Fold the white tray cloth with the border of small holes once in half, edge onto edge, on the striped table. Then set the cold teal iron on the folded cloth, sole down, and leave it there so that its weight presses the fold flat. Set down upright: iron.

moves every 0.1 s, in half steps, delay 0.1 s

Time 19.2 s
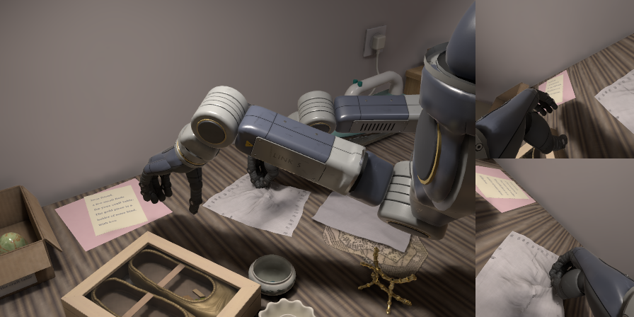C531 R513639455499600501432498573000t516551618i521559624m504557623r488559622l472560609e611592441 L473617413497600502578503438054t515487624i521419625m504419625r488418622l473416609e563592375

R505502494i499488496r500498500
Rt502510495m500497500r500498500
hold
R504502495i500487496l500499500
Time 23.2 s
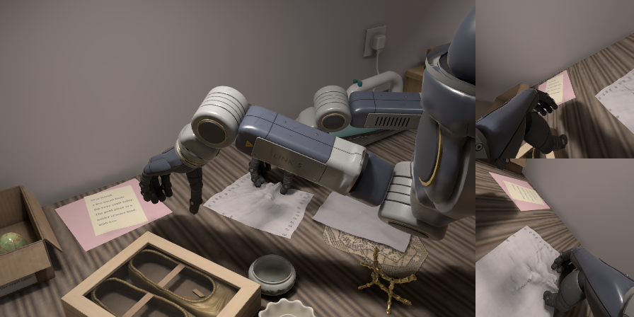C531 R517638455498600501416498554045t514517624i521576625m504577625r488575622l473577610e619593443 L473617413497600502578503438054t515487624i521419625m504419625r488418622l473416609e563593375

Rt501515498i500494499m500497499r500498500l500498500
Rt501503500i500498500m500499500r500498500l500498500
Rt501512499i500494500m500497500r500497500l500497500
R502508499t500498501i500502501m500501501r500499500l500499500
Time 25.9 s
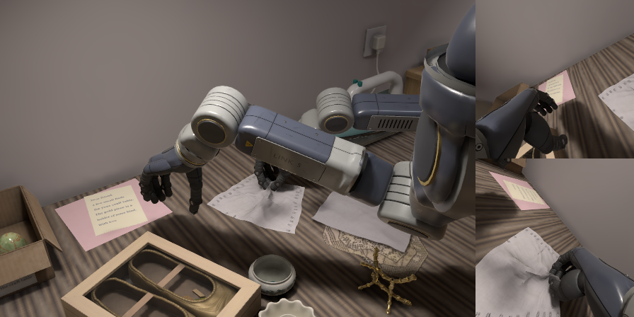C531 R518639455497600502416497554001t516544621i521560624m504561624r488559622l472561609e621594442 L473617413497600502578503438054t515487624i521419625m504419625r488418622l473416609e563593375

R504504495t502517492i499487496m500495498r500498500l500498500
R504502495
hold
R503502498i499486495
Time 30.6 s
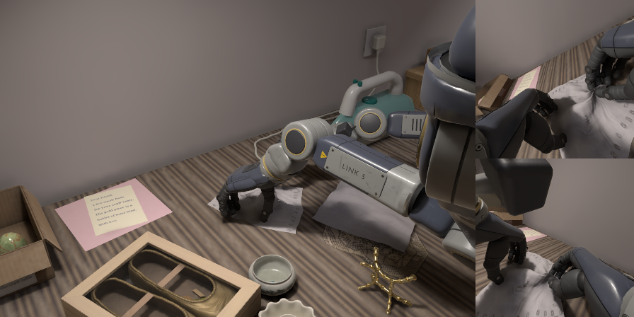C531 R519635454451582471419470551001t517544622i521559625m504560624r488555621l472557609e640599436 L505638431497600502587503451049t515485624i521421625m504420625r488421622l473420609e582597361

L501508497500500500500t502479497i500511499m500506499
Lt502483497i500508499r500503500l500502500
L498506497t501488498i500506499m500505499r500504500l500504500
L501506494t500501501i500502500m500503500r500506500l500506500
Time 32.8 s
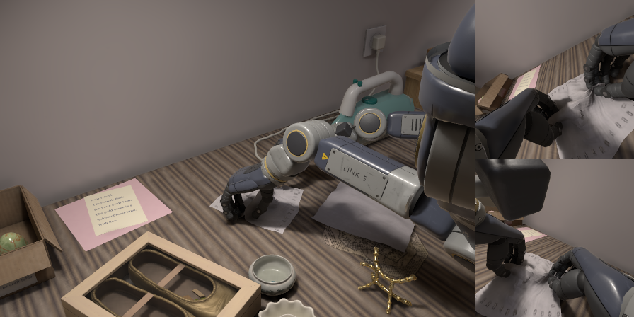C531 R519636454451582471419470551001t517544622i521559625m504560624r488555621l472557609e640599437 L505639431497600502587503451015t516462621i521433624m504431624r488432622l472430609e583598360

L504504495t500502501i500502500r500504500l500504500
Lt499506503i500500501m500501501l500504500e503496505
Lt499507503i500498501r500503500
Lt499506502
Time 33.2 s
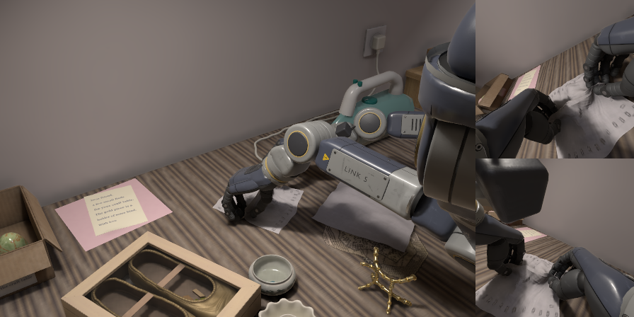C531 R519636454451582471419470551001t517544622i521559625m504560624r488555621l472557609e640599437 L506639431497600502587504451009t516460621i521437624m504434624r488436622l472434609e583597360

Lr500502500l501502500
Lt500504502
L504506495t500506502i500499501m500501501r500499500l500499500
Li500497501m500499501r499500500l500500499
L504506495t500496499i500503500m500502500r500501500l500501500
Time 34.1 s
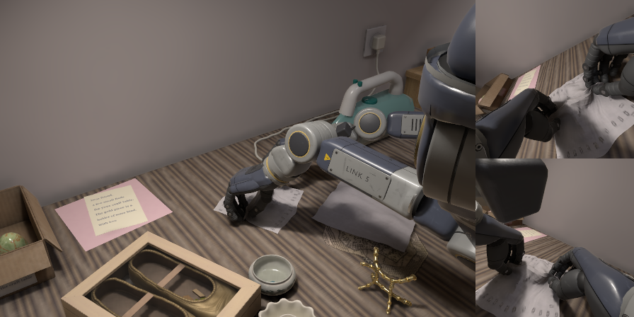C531 R519636454451582471419470551001t517544622i521559625m504560624r488555621l472557609e640599437 L506639431497600502587504451001t516454620i521440624m504438624r488439622l473437609e584597360

L503504493t502490496
L503504493t502487494i500510497m501504499r500501500l500501500
L503504493t503485493i500511497m501505499l500501500
Lr500501500l500501500
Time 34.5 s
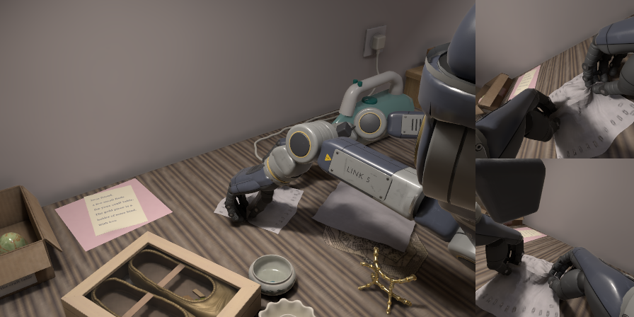C531 R519635454451582471419470551001t517544622i521559625m504560624r488555621l472557609e641599437 L506639430497600502587504451000t515454620i521439624m504439624r488441622l472438609e584598359

L504502495l500501500
Lt502484492i499512496m500506498l500502500
L502502496r500501500
L502502496m500506498
hold
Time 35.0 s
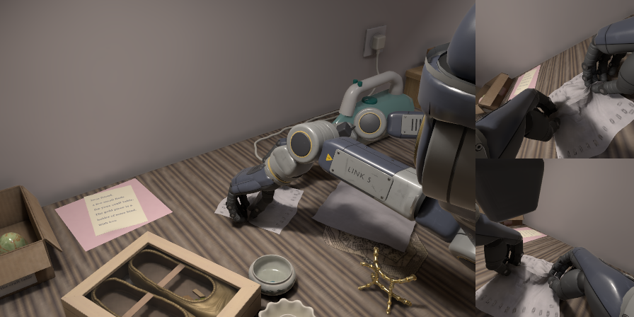C531 R519636454451582471419470551001t517544622i521559625m504560624r488555621l472557609e640599437 L507639430497600502587503451000t515454621i521440624m504439624r488442622l472441609e584598359

hold
Li500513496
Lt503483492r500501500
Lm500506498
Lm500507498l500501500
Lr500501500
R501496497 L502502496502500499500t502485493i499512496
R499488498 L501500497504502499500t501487495i499511497m500506498l500501500
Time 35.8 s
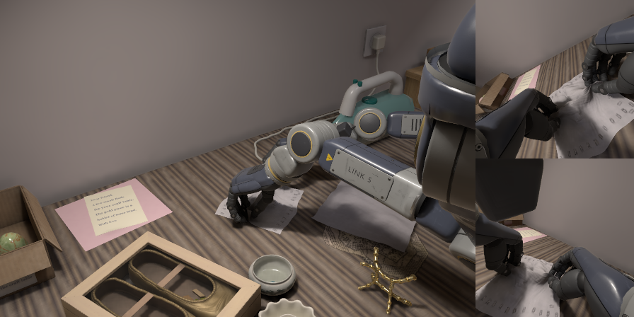C531 R519635454451582471419470551001t517544622i521559625m504560624r488555621l472557609e640599437 L507639430497600502587503451000t516454621i522440625m504440625r488443622l472441609e584598359

R499478498503500498500 L499496496512502499500t501488495i499510497m500505498
R496470498505500497500 L498494494522502500500t501489495r500501500
R494466499506502498500 L498490494528504502500t501489495l500501500
R494466499510504500500 L497484495533506502500t501490496
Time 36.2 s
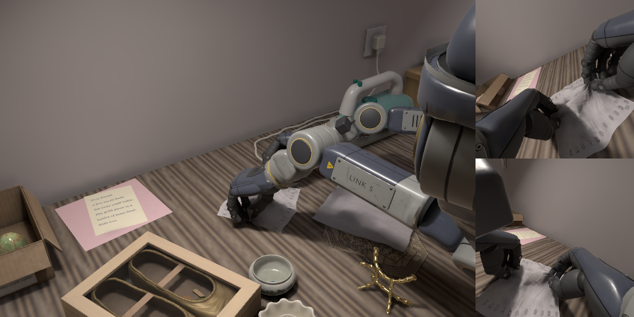C531 R518632455452583472419470550001t517544622i521559625m504560624r488555621l472557609e640599437 L507638430497599511586508450000t516454621i522440625m504440625r488444622l472442609e584600355

R492472498514508503500 L492476496533508506500i499509497
R489476498518510505500 L487468499531508510500
R487476502519510506500 L485460503529510514500t501491496
R485478506519510506500 L480454506527512518500
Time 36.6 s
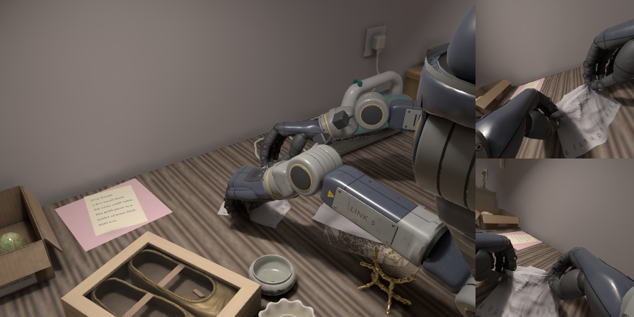C531 R516625455449585483422463551000t517544622i521559625m504560624r488555621l472557609e639601434 L505633431494593535583524449000t516454622i521440625m504441625r488445622l472443609e581607342

R481478508516510506500 L474454511523512518500
R475478510513508508500 L465458517517510517500
R472480512511508509500 L458464520513508515500m501503499
R471480515510508508500 L453470523509506513500
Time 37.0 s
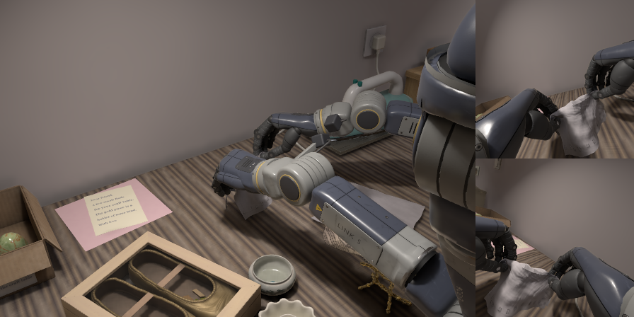C531 R512620458444583497428453552000t517544622i521559625m504560624r488555621l472557609e635605430 L499623434486585551574544448000t516454622i521440625m504441624r488445622l472443609e573612336

R476482512507506507500 L460476520505504511500
R483486507 L473482514503502508500
R497496499502502503500 L492494506503502505500
R513508494 L508506494
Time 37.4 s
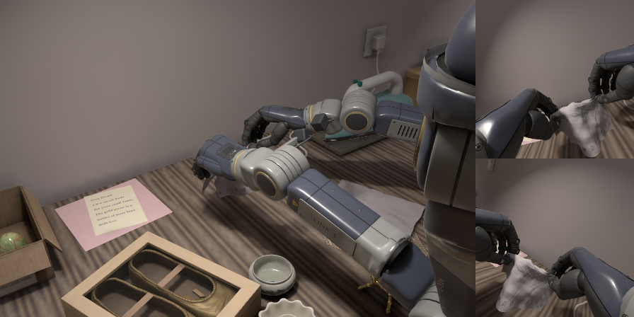C531 R506617461441580504433448552000t517544622i521559625m504560624r488555621l472557609e630605429 L490617439481581555568551448000t516454622i521440625m504441625r488445622l472443609e568612342

R524518486 L524518486
R534526479 L534526479e511506456
R537532477 L539532475e512506450
R537536477 L539534475e509504450
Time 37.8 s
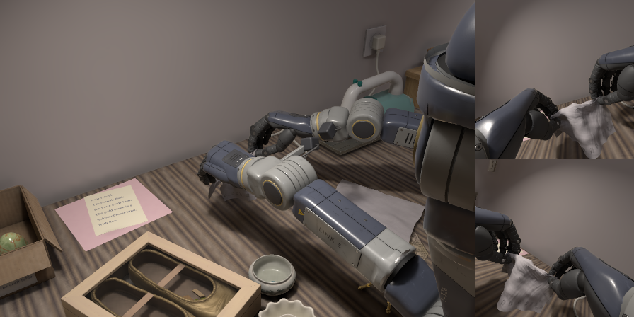C531 R511621459440580505433446552000t517544622i521559625m504560624r488555621l472557609e634609423 L494621437480580556567553448000t516454622i521440625m504441625r488445622l472443609e568613335

R534536479 L535534481e518498463
R531532481 L532532483e553484495
R531532481 L532534483e589466526
R532530483 L532532480e592456538
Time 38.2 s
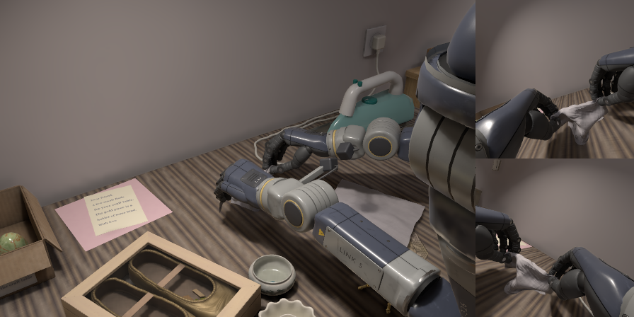C531 R519629454440580505434446552000t517544622i521559625m504560624r488555621l472557609e642612411 L502629432481580557567553448000t516454622i521440625m504441625r488445622l472443609e580610330

R529526485e525500483 L529528482e574456534
R521520485e520498491 L521520485e550464526
R512514489 L512512489e530476518
R505506494 L505506494
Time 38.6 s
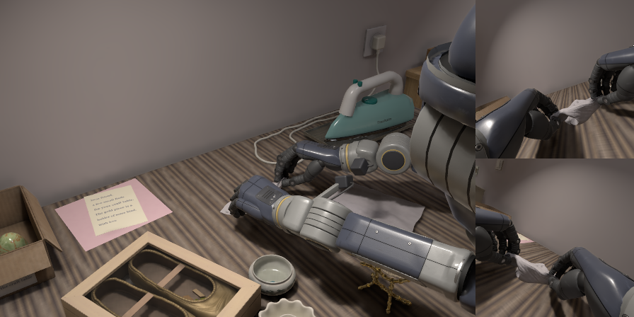C531 R524634451440580505434446552000t517544622i521559625m504560624r488555621l472557609e646613408 L508635429481580557567553448000t516454622i521440625m504441625r488445622l472443609e591603334

hold
hold
hold
R496490501 L494488502
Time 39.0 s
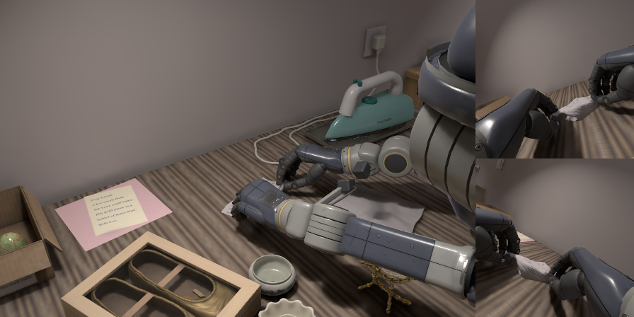C531 R525635451440580505433447552000t517544622i521559625m504560624r488555621l472557609e646612408 L508636429481580556567553448000t516454622i521440625m504441625r488445622l472443609e593602335

R489478505 L487478506
R481466511 L480468509
R475458513 L475458513
R471456515 L471456515
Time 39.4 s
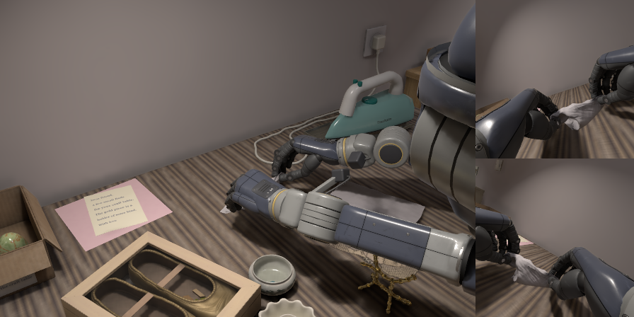C531 R522630453440580505433447552000t517544622i521559625m504560624r488555621l472557609e644612410 L505630431481580556567553448000t516454622i521440625m504441625r488445622l472443609e593601340

R470458516501500497500 L467456516499500498500
R466460518 L465460517
R463462521499500498500 L462464519499500498500
R462466522498502497500 L462466522498500497500
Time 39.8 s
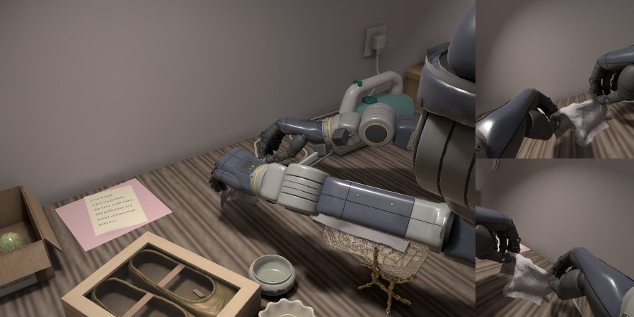C531 R514621457441581504432448552000t517544622i521559625m504560624r488555621l472557609e637610419 L497621435481581555568551447000t516454622i521440625m504441625r488445622l472443609e591597352

R460468520498502497500 L462470522497500495500
R469474514498500497500 L470476516
R480482509 L480482509
R491490504 L491490504502500499500
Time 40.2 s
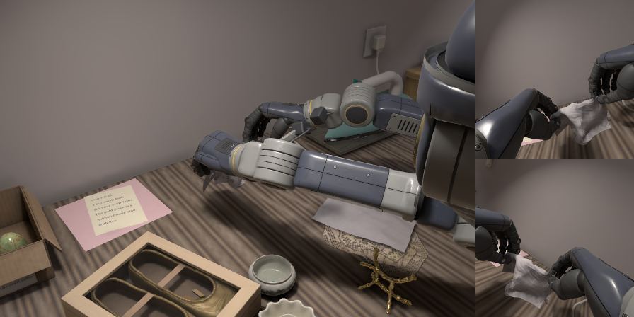C531 R507615461444583503431451553000t516544622i521559625m504560624r488555621l472557609e629605429 L490616439484583554569548446000t516454622i521440625m504441625r488445622l472443609e585593364

hold
hold
hold
hold
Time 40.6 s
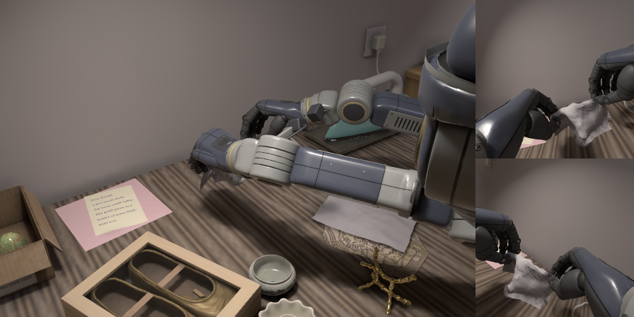C531 R506614462444582503431451553000t516544622i521559625m504560624r488555621l472557609e628604431 L489615440484583554569548446000t516454622i521440625m504441625r488445622l472443609e584592366

hold
hold
L501498497
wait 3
R499500498501500502500 L499500498501500502500
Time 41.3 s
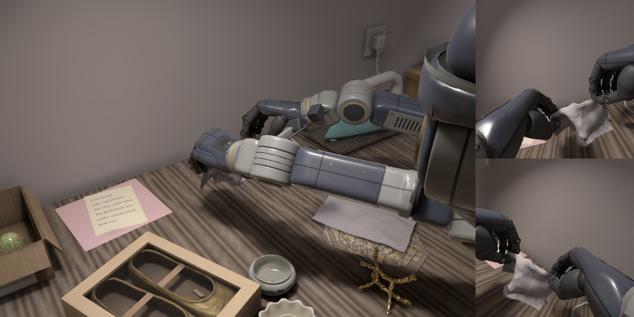C531 R506614462444582503431451553000t516544622i521559625m504560624r488555621l472557609e628604431 L489615440484583554569548446000t516454622i521440625m504441625r488445622l472443609e584592366

R496502501503500505500 L494502499503500505500
R491506504507500510500 L490506502507500510500
R488508508510500515500 L485508506510500515500
R484510511514500517500 L480510506514500517500
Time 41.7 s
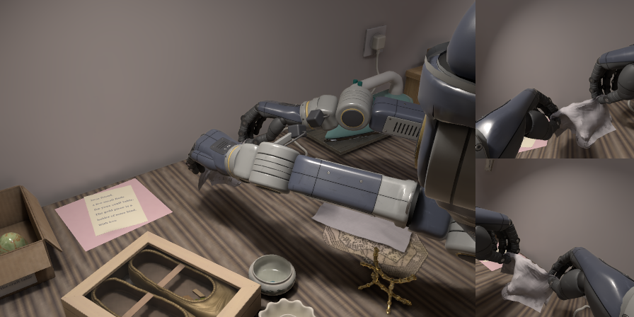C531 R504615463439579506434445551000t517544622i521559625m504560624r488555621l472557609e628605430 L487616441480580557566554448000t516454622i521440625m504441625r488445622l472443609e582596363

R479512512516500520500 L477512506516500520500
R481514508515500519500 L479512505515500519500
R486510507513500515500 L483510504513500515500
R492506506508500512500t500509497 L490506502510498510500
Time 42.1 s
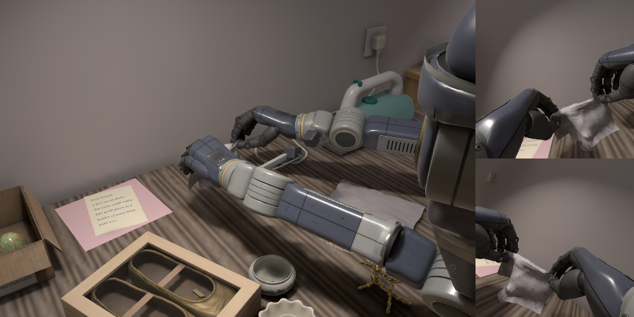C531 R500618466429569514442431544000t517544622i521559625m504560624r488555621l472557609e626607425 L482618443469570565558568455000t516454622i521440625m504441625r488445622l472443609e573607350

R497504502505500507500 L496504501506498505500
L500500500
L499500498
hold
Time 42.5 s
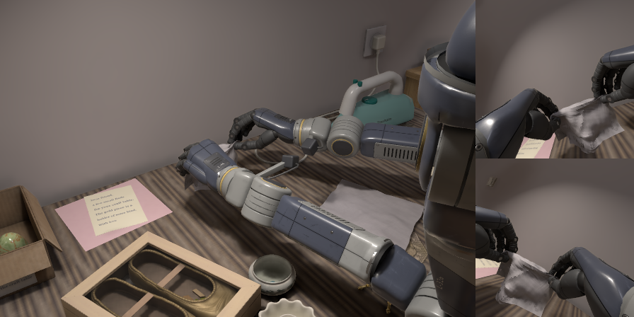C531 R499619467426565516445428542000t517544622i521560625m504560624r488555621l472557609e625608423 L481619443466566567556572458000t516454622i521440625m504441625r488445622l472443609e567611344

R500498500
hold
hold
hold
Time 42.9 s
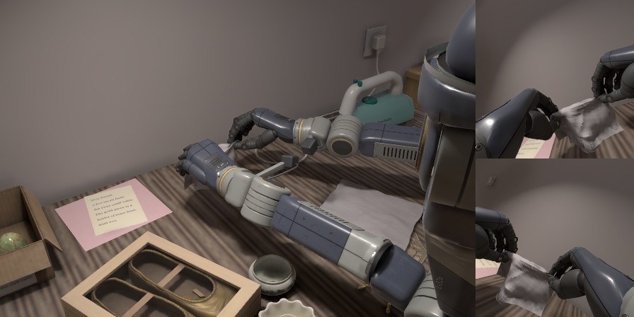C531 R498619467426565516445428542000t517544622i521560625m504560624r488555621l472557609e625608423 L480619444466566567556572458000t516454622i521440625m504441625r488445622l472443609e567611344

hold
R508504494 L508504494
R515512490 L516512489
R526516485 L527516483
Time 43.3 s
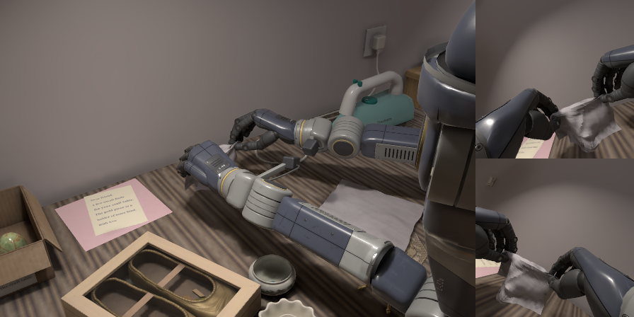C531 R500619466426565516445428542000t517544622i521560625m504560624r488555621l472557609e625608423 L482620443466566567556572458000t516454622i521440625m504441625r488445622l472443609e567611343

R534518479499500498500 L535516481499500498500
R540514477498500497500 L540512477498502497500
R542510476498500497500 L542510476498500497500
R542510476498500497500 L542510476496500498500
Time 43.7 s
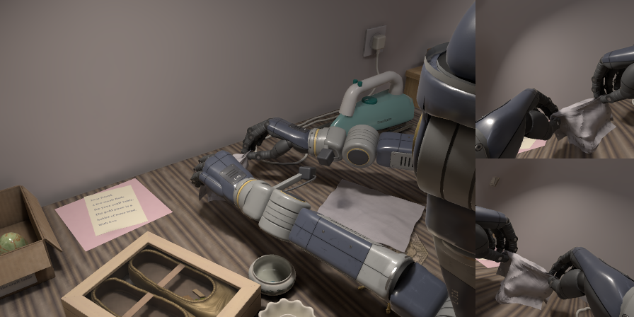C531 R507623462427567516444429543000t517544622i521560625m504560624r488555621l472557609e632610419 L489623439467567567556570457000t516454622i521440625m504441625r488445622l472443609e571612336

R541512474497500495500 L542510476497500495500
R539512475497500495500 L541512474495500493500
R539514475495500493500 L539514475494500495500e547482494
R537516477494500495500 L536518478495500493500e556472510
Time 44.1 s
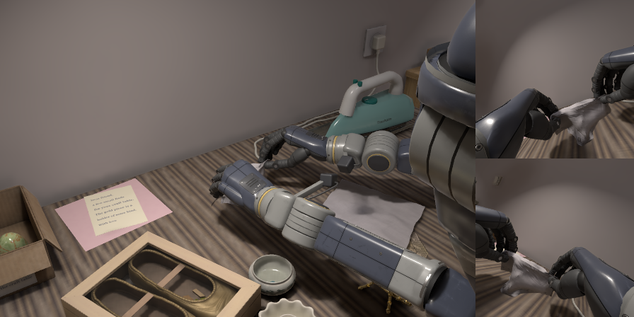C531 R516626457429569514442432545000t517544622i521560625m504560624r488555621l472557609e640612414 L498626433469570564559567455000t516454622i521440625m504441625r488445622l472443609e580610332

R534518479493500493500 L535520481494500492500e563460527
R534518482493498490500 L535518481493500493500e558458528
R532520483493498490500 L532518480492500491500e550460526
R527520483492500488500 L529518482492500488500e544458535
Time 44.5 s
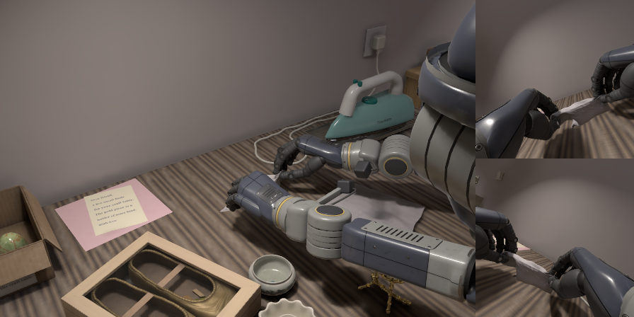C531 R524630452434574510438438548000t517544622i521560625m504560624r488555621l472557609e648611411 L506631429474575561562561452000t516454622i521440625m504441625r488445622l472443609e593602335

R525518483492500488500 L523520484492500488500e538454541
R521516488493500490500 L518516487493500490500e529460538
R514510493495500493500 L515510490495502493500e519472528
R508506494 Le510484515
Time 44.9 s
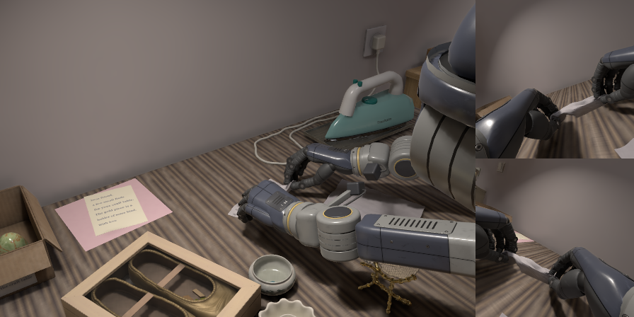C531 R529635449439579506434446552000t517544622i521560625m504560624r488555621l472557609e652610410 L512635426480580557567554449000t516454622i521440625m504441625r488445622l472443609e601593342

R502500496 L502500496499500498500
L501500497
hold
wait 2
L499500498
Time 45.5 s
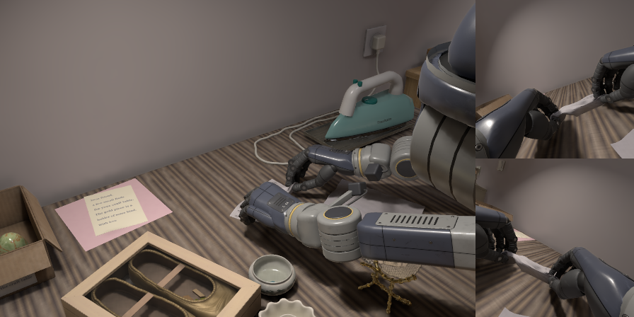C531 R530635449440580505434446552000t517544622i521560625m504560624r488555621l472557609e653610410 L512635426481580556567552448000t516454622i521440625m504441625r488445622l472443609e603591344

hold
hold
L499498498
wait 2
R499496498503500501500 L499496498497500499500
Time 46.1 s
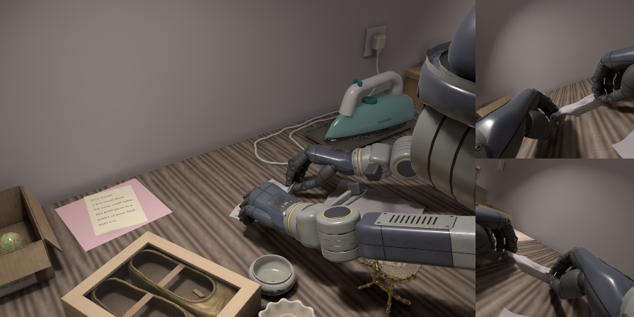C531 R530635449440580505434446552000t517544622i521560625m504560624r488555621l472557609e653610410 L512635426481580556567552448000t516454622i521440625m504441625r488445622l472443609e602591345

R499494498505502504500 L497494499494498495500
R497490499510504508500 L494490502489498491500
R493486500517504510500 L492484506482496488500
R490484500522510507500 L488480508475494488500
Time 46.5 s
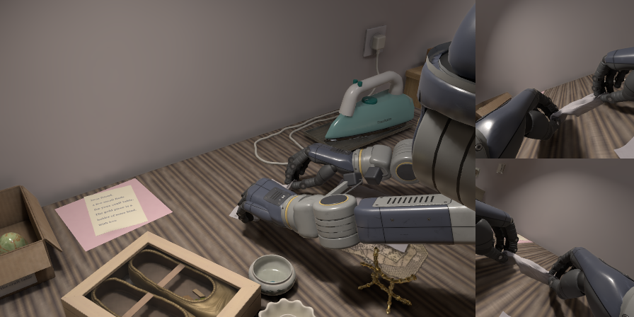C531 R529633449437577511437441550000t517544622i521560625m504560624r488555621l472557609e652611406 L511634426484585550570545445000t516454622i521440625m504441625r488445622l472443609e604584354

R487482499524516503500 L487476509473492492500
R486480500522514500500 L487478506474492498500
R488484501517512496500 L491484504478494503500
R494490499511510495500 L493488505483496504500
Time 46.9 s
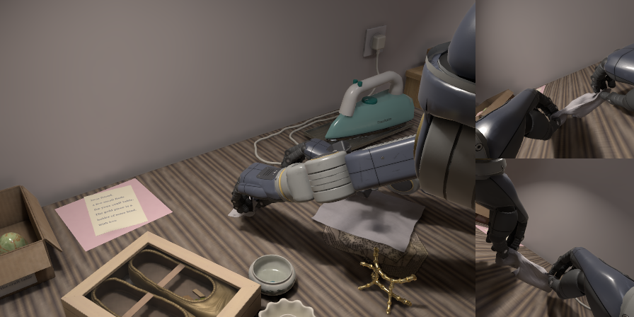C531 R526630451438573529442432545000t516544622i521560625m504560625r488555621l472557609e644615391 L509630428485594532575531442000t516454622i521440625m504441625r488445622l472443609e601561374

R497492499509508496500 L497490502489498505500
R498494501506506498500 L498494501494498502500
hold
L501500497500500500500
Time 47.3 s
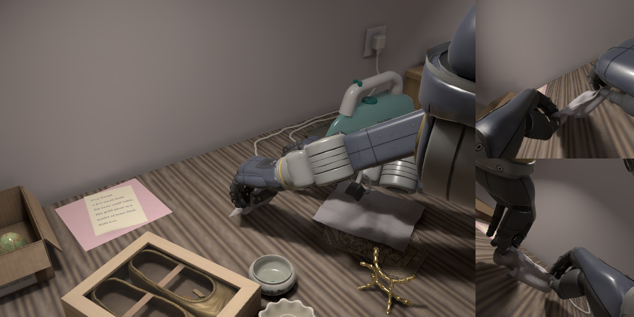C531 R526628451441572537443431545000t516544622i521560625m504560625r488555621l472557609e642615390 L508628428483595524576529442000t516454622i521440625m504441625r488445622l472443609e600552378

hold
hold
hold
hold
R501500497e503500508
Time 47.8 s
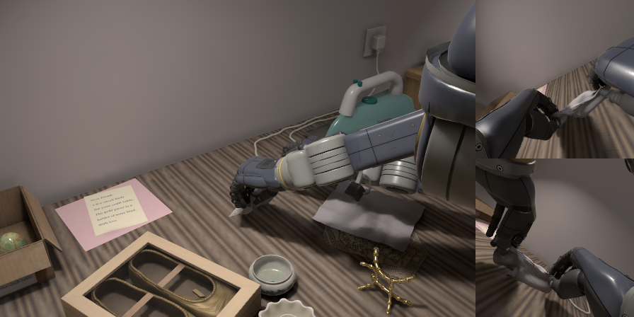C531 R526628451441572537443431545000t516544622i521560625m504560625r488555621l472557609e642615390 L508629428483595524576529441000t516454622i521440625m504441625r488445622l472443609e600552378

Re507500514
hold
Re507498517
Re510496525
